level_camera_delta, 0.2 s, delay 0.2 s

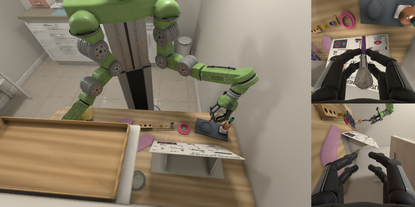R -309 733 296, 99 9 -14, 7 -99 -14, 25, tips 18 -21 146, 18 21 147, -18 21 147, -18 -21 146. L 304 667 376, -32 90 -30, 92 21 -33, 7, tips 18 12 146, 18 -11 146, -18 -7 144, -18 3 144. Base. Camera 1706, -2 81 59, 100 3 0

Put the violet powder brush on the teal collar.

R500500500500500500499t500501500i500501500m500500500r500501500 L606457511493446480493t500484493i500522489m500516492r500484491 B500500500
